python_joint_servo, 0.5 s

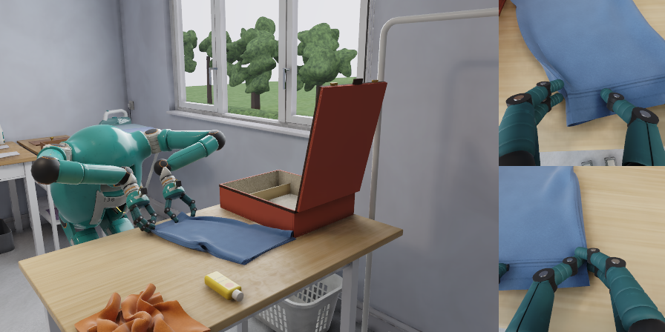R joints 117 59 -91 131 -139 86 13, 538 -98 31, 71 -2 -71, 4 -100 6, 0, tips 0 -4 146, 12 -2 145, -12 9 148. L joints 116 56 -89 129 -138 81 6, 531 63 21, 67 -9 -74, -19 -98 -5, 55, tips 0 37 146, 12 -34 147, -12 -36 147. Torso joints 331. Base. Camera 1789 -892 624, -66 71 -25, 73 68 -1
right.servo_j([2.051, 1.024, -1.590, 2.283, -2.432, 1.495, 0.222])
right.gripper.move(0.000)
right.move_thumb(0.000, -0.004, 0.146)
right.move_index(0.012, -0.002, 0.145)
right.move_middle(-0.012, 0.009, 0.148)
left.servo_j([2.027, 0.985, -1.559, 2.255, -2.417, 1.408, 0.108])
left.gripper.move(0.055)
left.move_thumb(0.000, 0.037, 0.146)
left.move_index(0.012, -0.034, 0.147)
left.move_middle(-0.012, -0.036, 0.147)
torso.move(0.331)
base.move(0.000, 0.000, 0.000)

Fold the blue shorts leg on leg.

right.servo_j([2.051, 1.025, -1.590, 2.283, -2.431, 1.496, 0.221])
right.move_thumb(0.000, 0.021, 0.129)
right.move_index(0.012, -0.018, 0.136)
right.move_middle(-0.012, -0.015, 0.136)
left.servo_j([2.027, 0.963, -1.558, 2.245, -2.413, 1.420, 0.113])
left.gripper.move(0.039)
left.move_thumb(0.000, 0.029, 0.146)
left.move_index(0.012, -0.024, 0.147)
left.move_middle(-0.012, -0.030, 0.147)
